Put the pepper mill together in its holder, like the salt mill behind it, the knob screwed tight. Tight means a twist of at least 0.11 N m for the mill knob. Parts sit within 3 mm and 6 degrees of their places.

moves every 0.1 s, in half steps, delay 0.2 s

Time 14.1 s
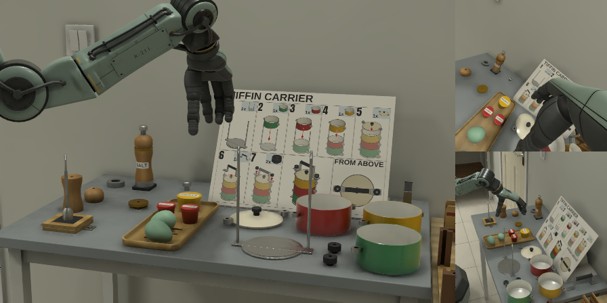C513 R489560592500600500526500596115t519487648i527625649m505626650r484626645e410537540

hold
Rm500498500
Ri497500500m500477498r500488501
Ri495500500m501448482r500451492
Ri493500499m502435455r502430465
Rm502452449r503439437
Rm502479463r504471444
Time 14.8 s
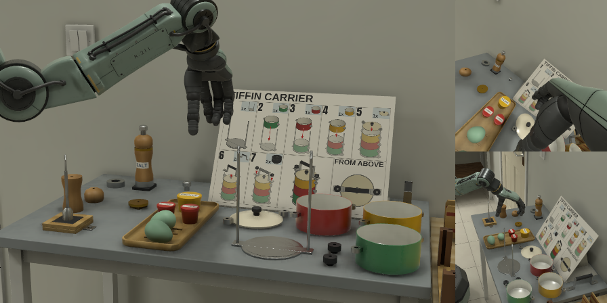C513 R489560592500600500526500596093t519487648i522624649m506574631r483578637e410537540

Rm501495485
Rm501498492r500500491
Ri499500500m500499494
R492500512t500503501i500497500
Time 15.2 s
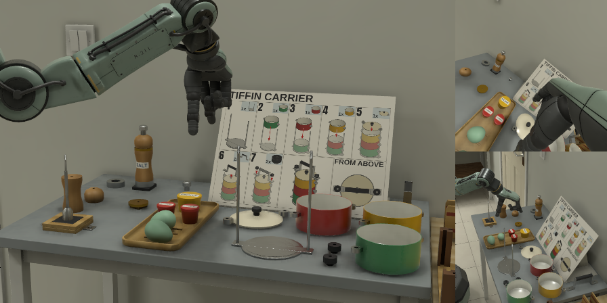C513 R489560592500600500526500596081t520487647i520621650m508553595r487549581e410537540

R478498529t500507501i500494500
R464496553499500497500t500510501i500491500
R451496574t500511501i500491500
R441496584499500497500t500511500i500490500
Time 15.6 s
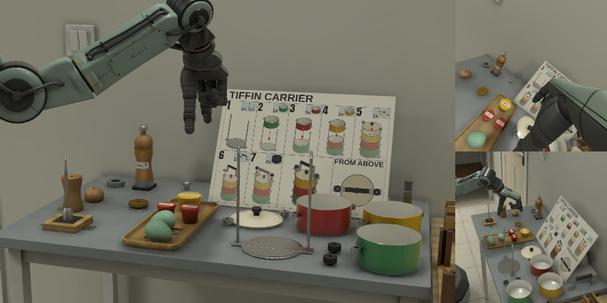C513 R485560598500600500527500596070t520494649i520614650m508552589r487549580e407539543

R439496588499500497500t500511500i500489500
R439494588499500497500t500510500i500491500
R439494588499500497500t500509500i500496500
R439496588501500498500t500503500i500498500
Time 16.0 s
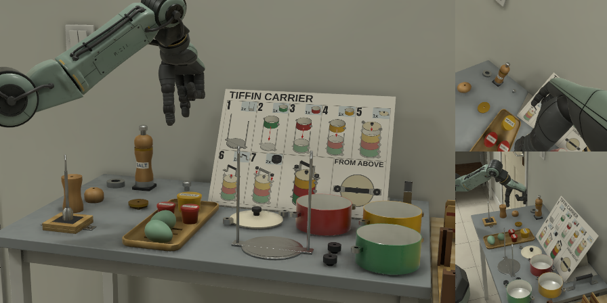C513 R473559615502600499527501596053t520506649i520602650m508552589r487549580e402542550

R439496588501500498500t500502500
R440494586500500496500t500498500
R439494588t500507500i500492500m500500499r500500498
R439496588501500498500t500501500i500499500m500501500r500500499
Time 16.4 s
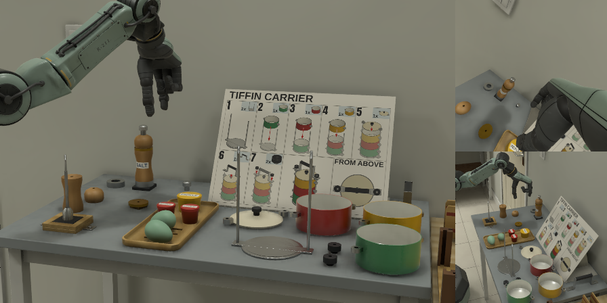C513 R460558635504600498527501596046t520511649i520599650m508552589r487549580e395543560

R439496588501500498500t500502500i500498500
R439498588500500496500i500504500m500500501r500500501
R441502589
R443514585
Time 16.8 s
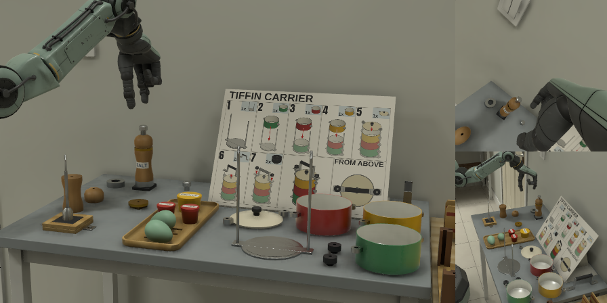C513 R445557657507600497527501596042t520513649i520597650m508553589r487548579e386541572

R443530581501498498500
R450552571500498496500
R459572558
R472590542
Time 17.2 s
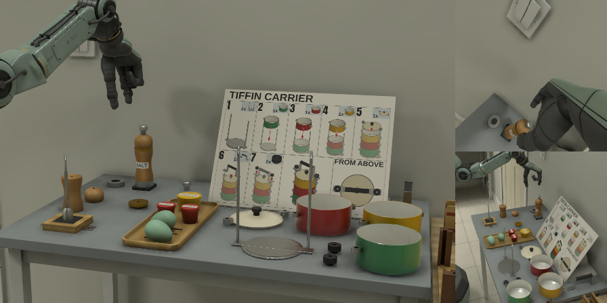C513 R434562673509600497526501596043t520513649i520599650m508552590r487549580e382539579

R484600523
R493600510
R499596502
R501588498
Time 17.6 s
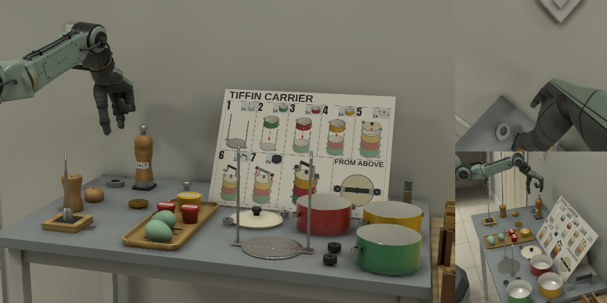C513 R428585682509599496526501597043t520513649i520599650m508552590r487549580e376541581

R502582496
R502566496
R502548496501502498500
R502526496
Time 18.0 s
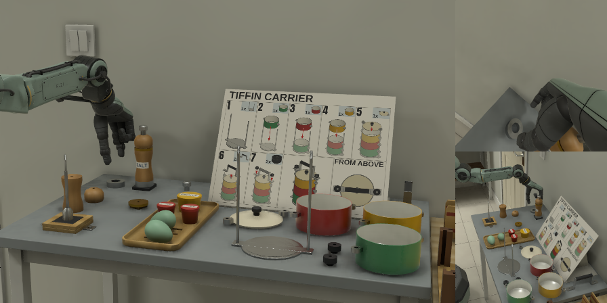C513 R428601682509599497526501597043t520513649i520599650m508552590r487549580e375542580

R501510498
hold
hold
hold
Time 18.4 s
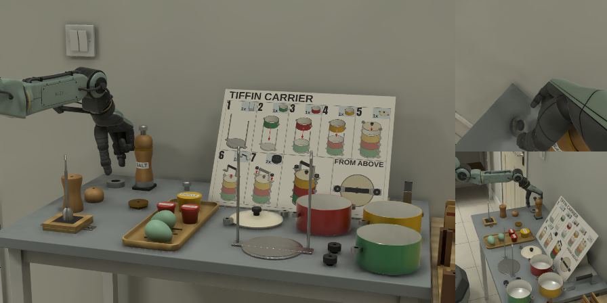C513 R428605682510599497527500596043t520513649i520599650m508552590r487549580e375542579

R501506498
R502510496
R502510496
R503510499
R503510499
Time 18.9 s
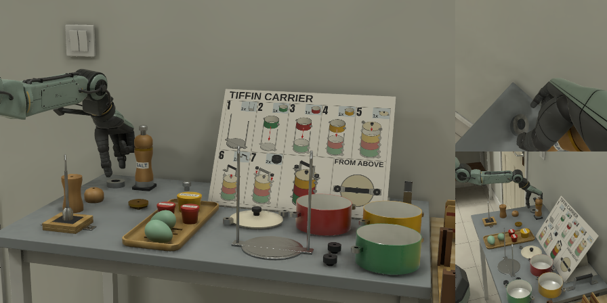C513 R428607681510599497527500596043t520513649i520599650m508552590r487549580e375542579

R502510496
R501510498
R500512500
R500510500
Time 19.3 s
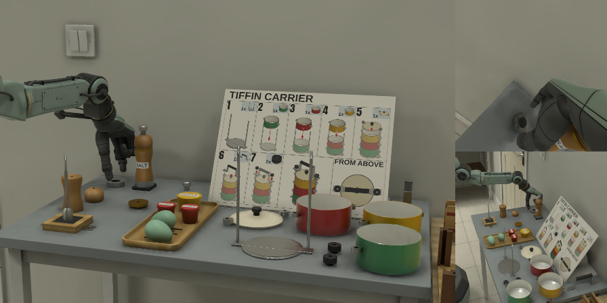C513 R429609681510599497527500596043t520513649i520599650m508552590r487549580e375542579

R500510500
R500510500
R500510500
R500512500
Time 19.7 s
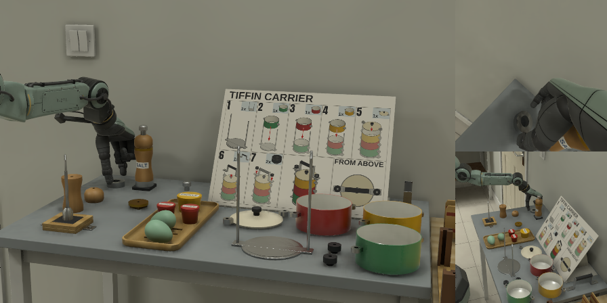C513 R429612681510599497527500596043t520513649i520599650m508552590r487549580e375542579

R500512500
R500510500
R500510500
R500510500
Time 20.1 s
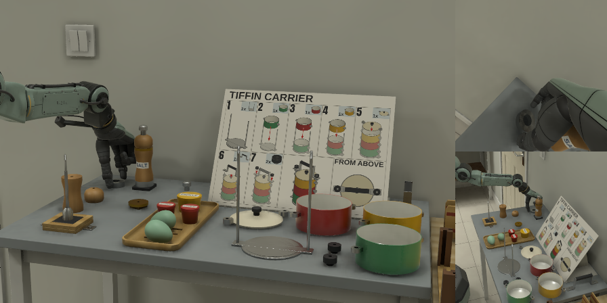C513 R429614681510599497527500596043t520513649i520599650m508552590r487549580e376542580

R500500500
hold
hold
hold
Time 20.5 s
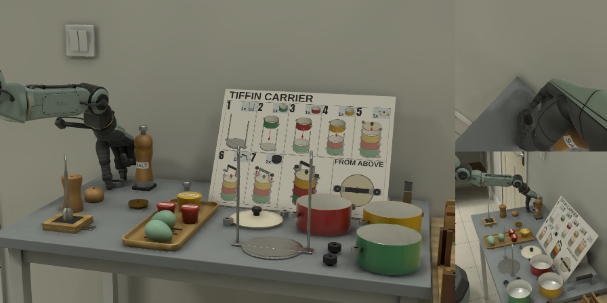C513 R429615681510599497527500596043t520513649i520598650m508552590r487549580e376541580

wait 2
R500500500t500501500
Rt500504500i500496500
Rt500505500i500495500
hold
Rt500504500i500495500
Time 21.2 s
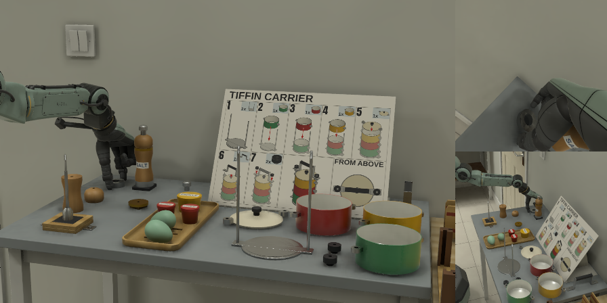C513 R429615681510599497527500596039t520516649i520596650m508552590r487549580e376541580

Rt500504500i500495500
Rt500504500i500495500
Rt500504500i500494500
Rt500504500i500494500
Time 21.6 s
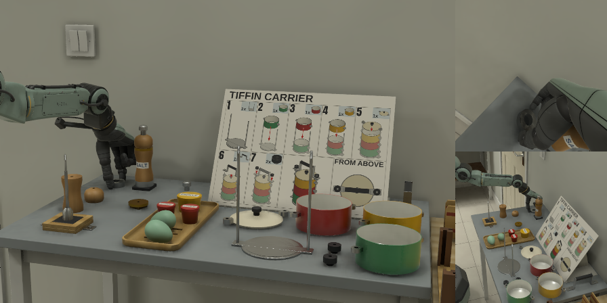C513 R429615681510599497527500596034t520519649i520592650m508552590r487549580e376541580

Rt500504500i500494500
Rt500505500i500494500
Rt500505500i500493500
Rt500501500i500496500
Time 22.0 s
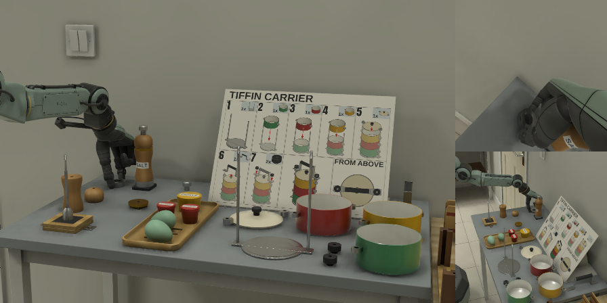C513 R429615681510599497527500596027t519523649i520586650m508552590r487549580e376541580

Rt500505499i501494499m500500499r500500499
Rt501510498i502489497m500500497r500500496
Rt501515497i502486496m500500496
Rm500500496r500500496
R500484500t501515497i502486497m500500496r500500497
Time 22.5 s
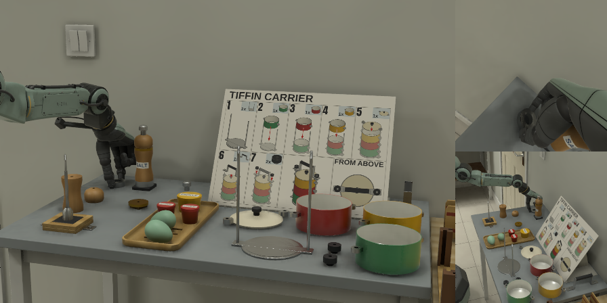C513 R429615681510599497527500596024t519525649i520584650m508552589r487549579e376541580

R500462500m500500496r500500497
R500434500m500500496r500500497
R500412500m500500496r500501497
R501396498
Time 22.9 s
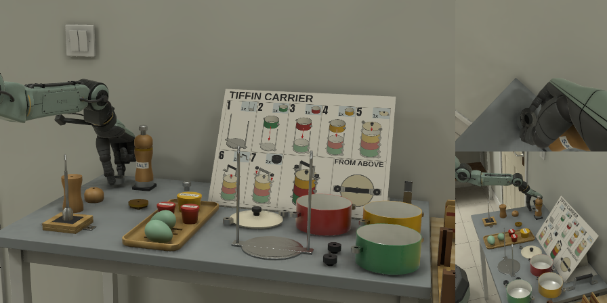C513 R429610681510599497527500596023t519526649i520584650m508552583r487549574e375543578

R500392496m500500496r500501497
R498396486500500504500
R497400471501502507500m500501497r500501497
R493410447503504508500
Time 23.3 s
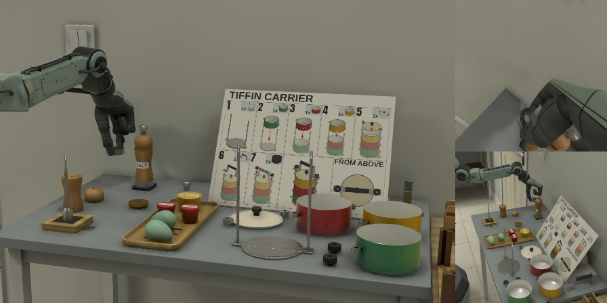C513 R429590680511599497527500596023t519526649i520584650m508552579r487550571e375543578

R493426427502504510500
R491448412502504514500m500501499r499501499
R489468402503506515500
R488488397503506515500
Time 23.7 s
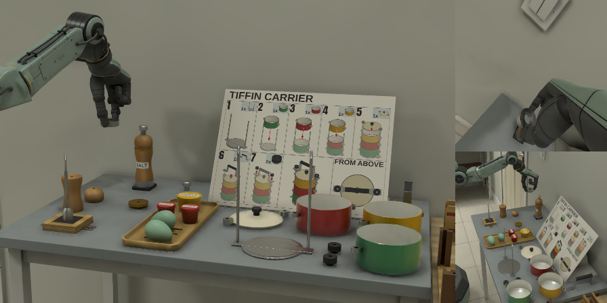C513 R427571669505600499529499596024t519526649i520584650m508553576r487551568e375546573

R487498394502506517500
R488502393502506517500
R488504393503506515500
R490506393503506515500
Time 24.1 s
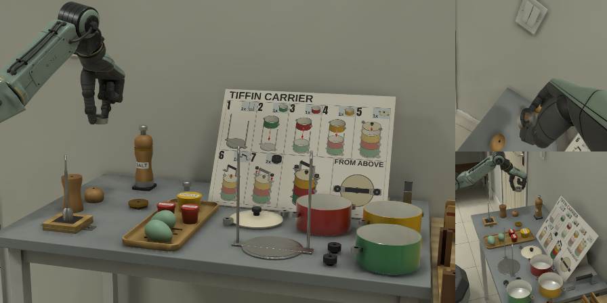C513 R424567644493600504535499594024t519526649i520584650m508554575r486551567e372556556

R490506393502504517500
R487508394502504517500
R487510394505506516500
R489514402504506513500
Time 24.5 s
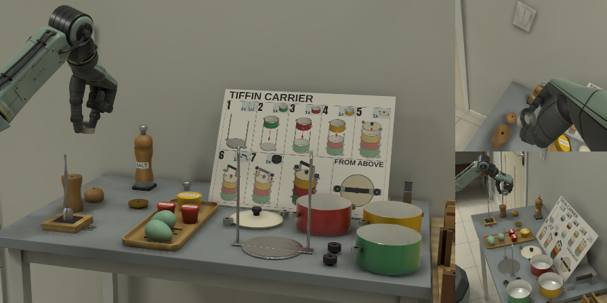C513 R421568621482598508539499592024t519526649i520584650m508554575r486551567e367562541

R489516416503504513500
R492520442502502510500
R498524470
R499518488499500502500
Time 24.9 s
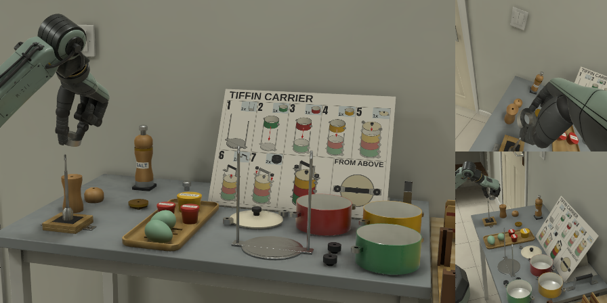C513 R418571601473595513542499591024t519526649i520584650m508554575r486551567e360565531

hold
hold
R499522497
R496548495
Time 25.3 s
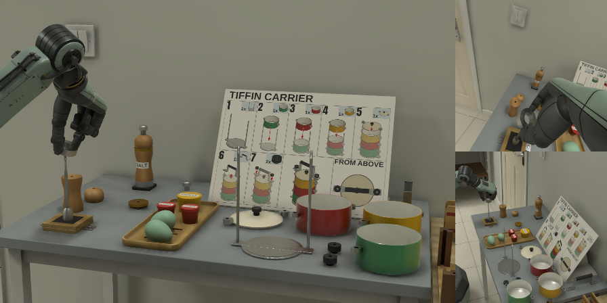C513 R417574599472595513543500590024t519526649i520584650m508554575r486551567e358566530

R495570497
R498582499t502514498
R498586499
R500580500
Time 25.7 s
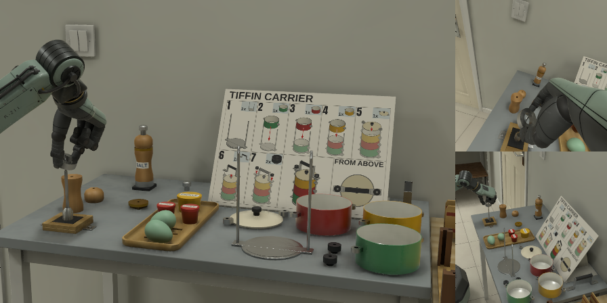C513 R417586598472595513542500591024t519526649i520584650m508554575r486551567e352567527

R500564500
R500544500
R498528499
R498520499
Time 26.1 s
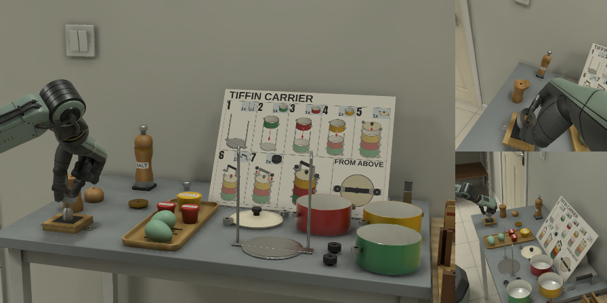C513 R417602598472595513542500591024t520526649i520584650m508554575r486551567e348567525

R500516500
R500516500
R500518500
R500518500
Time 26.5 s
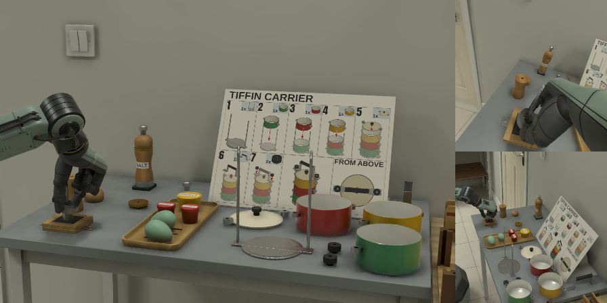C513 R417606598472595513542500591024t520526649i520584650m508554575r486551567e347568525

R497516501
R498514499
R500512500
R500506500
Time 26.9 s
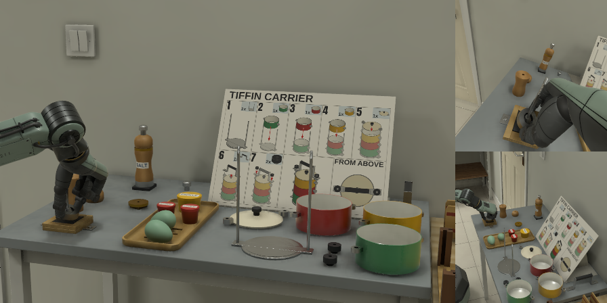C513 R416610598472595513542500591024t520526649i520584650m508554575r486551567e347568525

hold
hold
Rt501511498i501489498
Rt500504499i500496499
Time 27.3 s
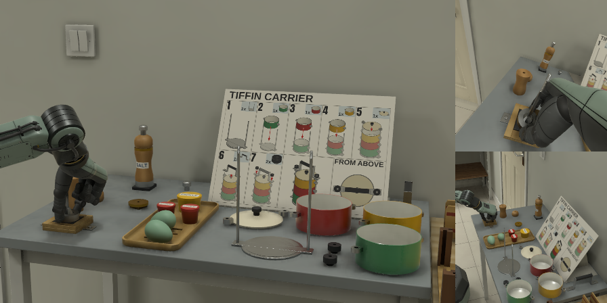C513 R416611598472595513543500591024t520526649i520584650m508554575r486551567e347568524

Rt500499500i500501500
hold
Rt500499500i500501500
R500500500t500499500
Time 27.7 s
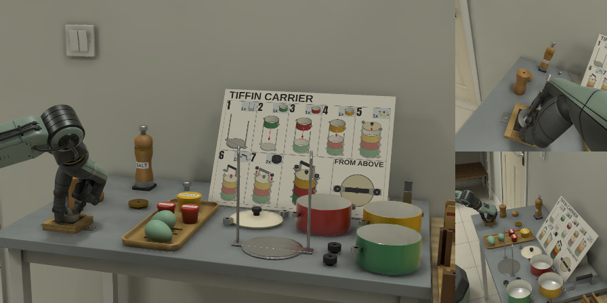C513 R416611598472595513543500591026t520525649i520585650m508554575r486551567e346568524

Rt500497500i500502500
Rt500493500i500507500m500499504r500499503
Rt500490500i500510500m500498508r500499506
Rt499490499m500499510r500499507
Rt499496500i500504500m500499508r501499507
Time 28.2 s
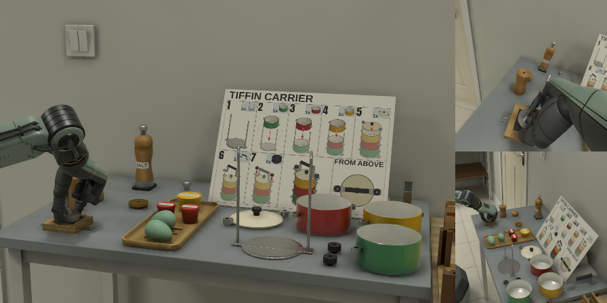C513 R416611598472595513543500591030t520522649i520588650m508554576r486551568e347568525

Rt500501500m500500506r501499506
R500496500t500503500m500500504r501498505
R500478500r500499503
R500452500
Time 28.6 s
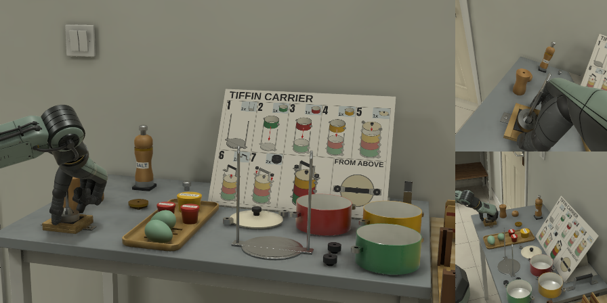C513 R416611598472595513543500591041t520514649i520596650m508552587r487549577e347568524

R500424500
R502404501
R501394503
R499392506499502502500
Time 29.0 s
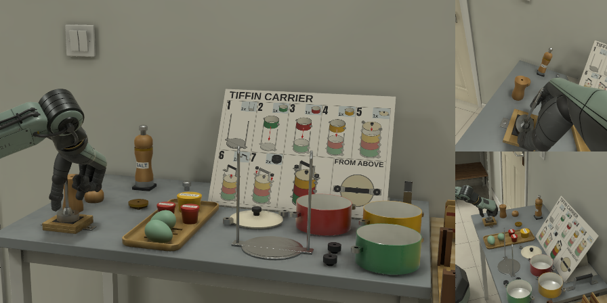C513 R416598598473595513543500590039t520516649i520596650m508552589r487548580e349567526

R497394519498506499500
R493404535497512496500
R487446561495520493500
R483490581492526489500
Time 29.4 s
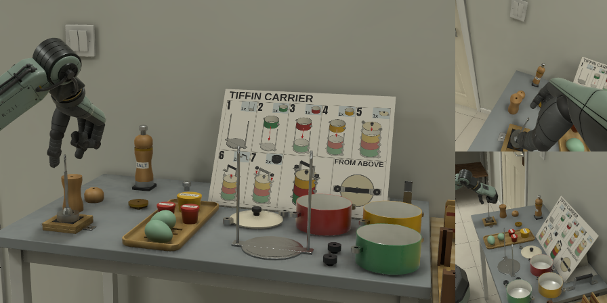C513 R416575601475596514546500589039t520516649i520596650m508552589r487548580e357566531

R482530587492528489500
R483556586492528489500
R487568570494524490500
R491570549496518491500
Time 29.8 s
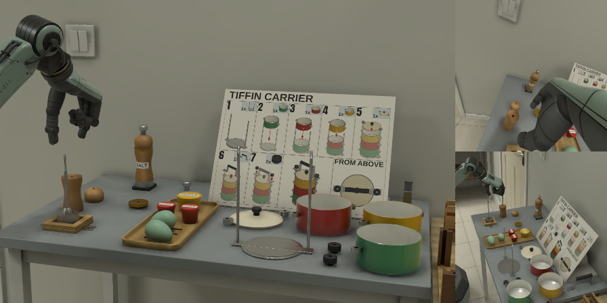C513 R413575618484598511563501578039t520516649i520596650m508552589r487548580e354566536

R493560526498510495500
R498544508
R500524500
R501510498
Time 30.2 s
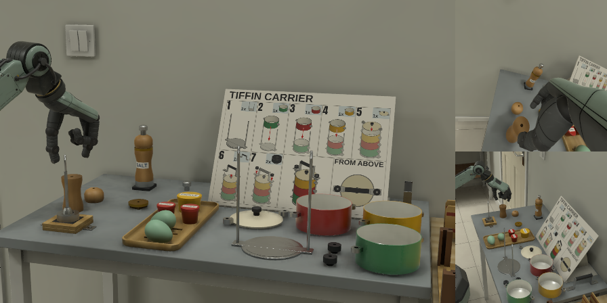C513 R412588627490599509571501570039t520516649i520596650m508552589r487548580e351566535

hold
hold
R500514500
R500530500
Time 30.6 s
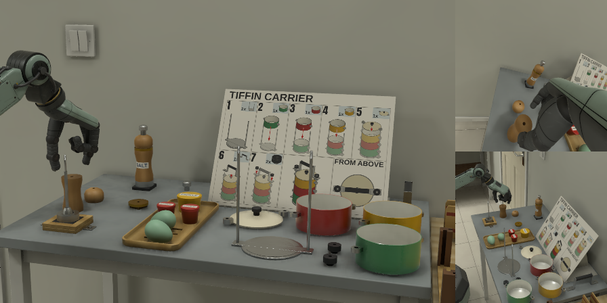C513 R412590627490599510571500570039t520516649i520596650m508552589r487548580e350566534

R500540500
R500542500
R500534500
R500524500
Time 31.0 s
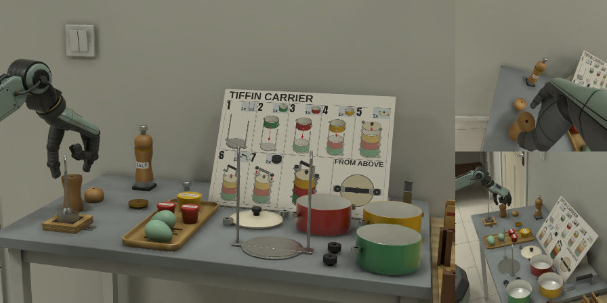C513 R412596627490599510571500570039t520516649i520596650m508552589r487548580e349567533

hold
hold
hold
hold
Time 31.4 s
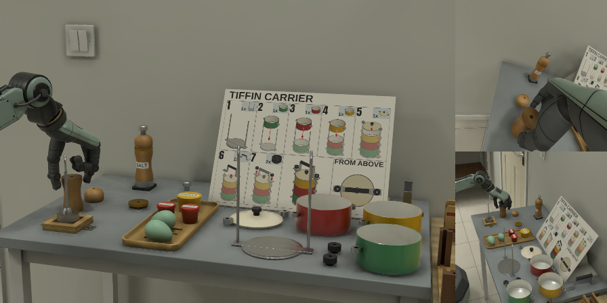C513 R412601627490599510571500570039t520516649i520596650m508552589r487548580e348567532

Rt500503500i500497500
Rt500505500i500495500
hold
Rt500504500i500494500
Rt500504500i500494500
R500502500i500494500
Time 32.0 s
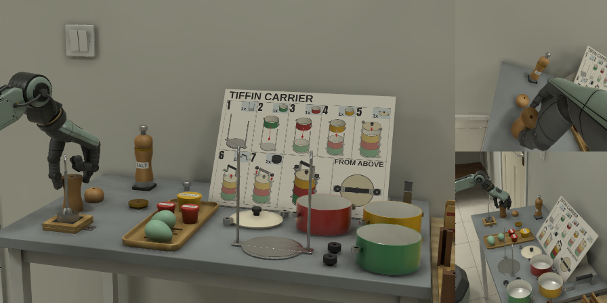C513 R412601627490599510571500570033t520520649i520592650m508552589r487548580e348567532

Rt500504500i500494500
Rt500504500i500494500
Rt500499500i500497500
Rt500506499i501492498m500500499r500500499
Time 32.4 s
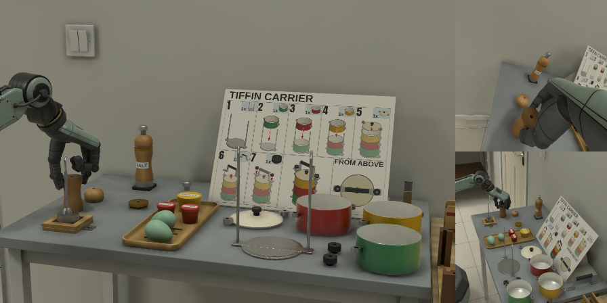C513 R412601627490599510571500570026t520524649i520585651m508552589r487548580e348567532

Rt501514497i502485496m500500496r500500496
Rt502521496i503481495
R500486500m500500496r500500496
R500466500i502481495m500500496r500500497
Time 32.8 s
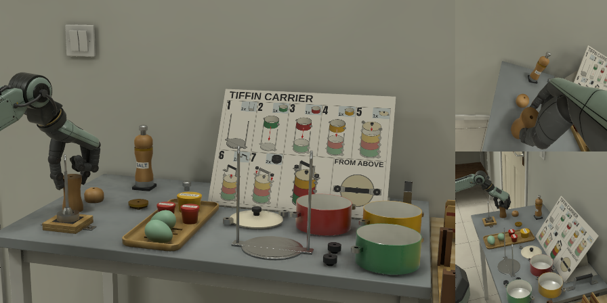C513 R412601627490599510571500570024t520525648i520582650m508552586r487549576e348567531

R500438500i502481495m500500496r500500497
R501412498m500500496r500500497
R503396495t502520496m500500496r500501497
R502394487
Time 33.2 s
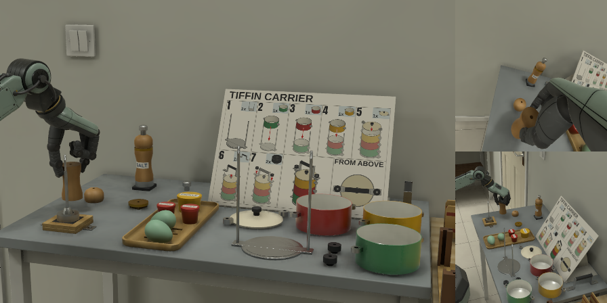C513 R412591627490599510571500570024t520525649i520582650m508552582r487549573e349567533

R503396477m500500497r500501497
R506400462
R507416443m500501498r500501498
R509438421
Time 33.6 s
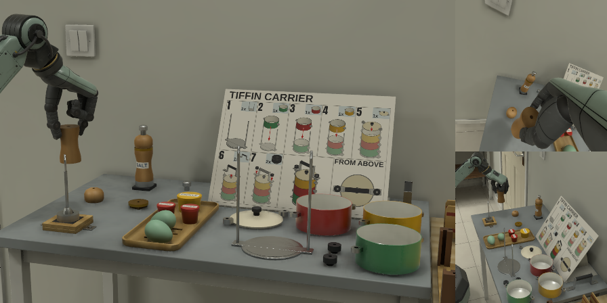C513 R412568623491599510571499570024t520525649i520582650m508552578r487550570e355565539

R513460410m500501499r500502499
R512480412
R508500432
R503516463
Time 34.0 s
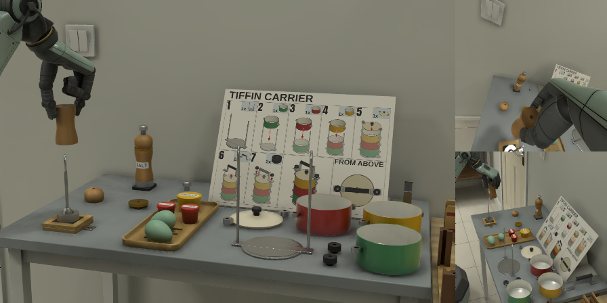C513 R415556604490599511571499570024t520525649i520582650m508554576r487552568e359565537

R503518486
R502510496
hold
hold
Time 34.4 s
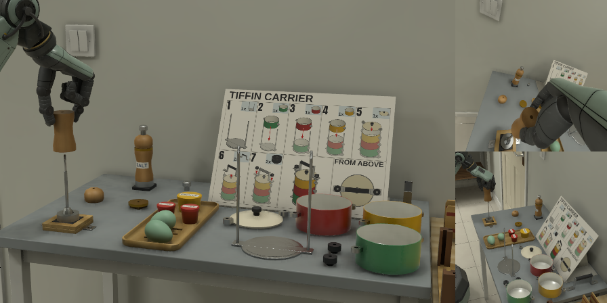C513 R415559598490599510571500570024t520525649i520582650m508554576r487552568e356566533

hold
R500518500
R500542500
R499560497
R499570497
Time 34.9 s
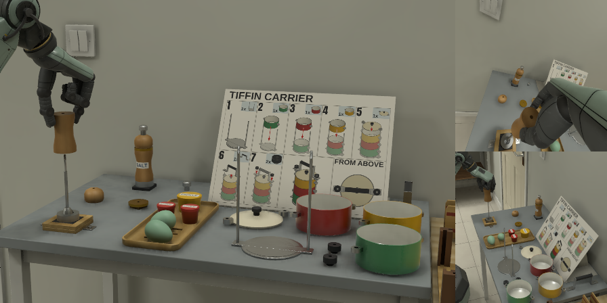C513 R416562599490599510571500570024t520525649i520582650m508554576r487552568e353566531

R500568500
R500556500
R500542500
R500532500
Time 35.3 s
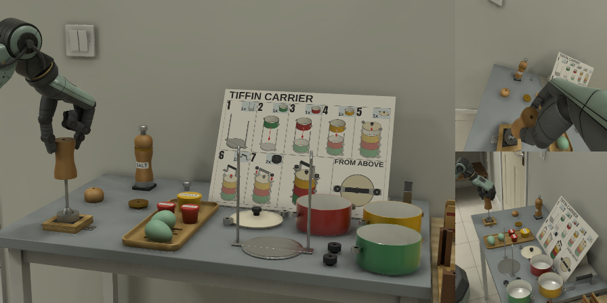C513 R416575598490599510571501570024t520525649i520582650m508554576r487552568e346568526

R500530500
R498536499
R498542499
R500540500
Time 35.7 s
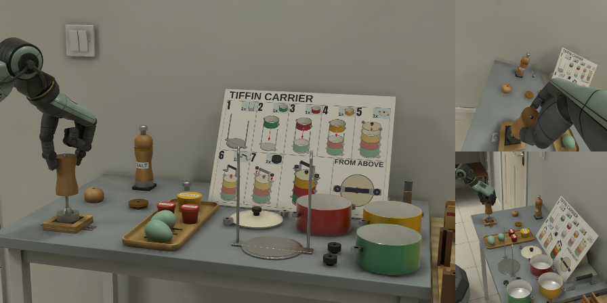C513 R416584598490599510571500570024t520525649i520582650m508554576r487552568e341568522

R500530500
R500520500
R500510500
hold
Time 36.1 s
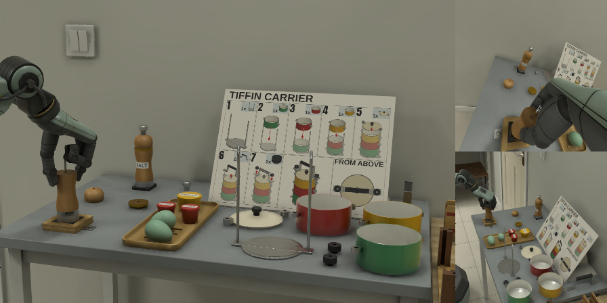C513 R416592598490599510571500570024t520525649i520582650m508554576r487552568e339568521

hold
Rt501515497i502486497
Rt500505499i500495499
Rt500499500i500501500
hold
Rt500499500
Ri500501500
